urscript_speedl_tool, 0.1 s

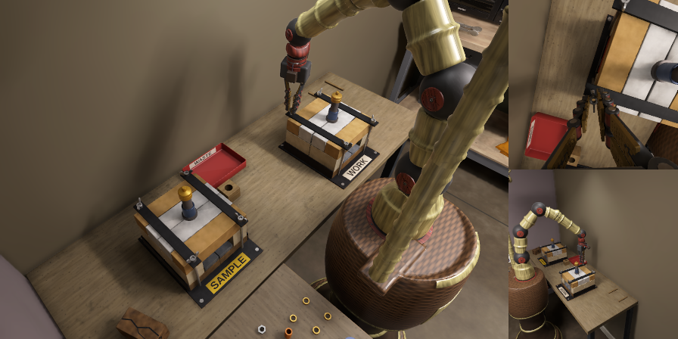R 137 782 1015, 0 100 0, 92 0 -40, 13. Base. Camera 981, 0 74 67, 100 0 0

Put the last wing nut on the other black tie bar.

speedl(in_tool([0.025, 0.000, 0.017, 0.01, 0.03, 0.00]), a=5)
rq_move(243)
set_base([0.000, 0.000, 0.00])
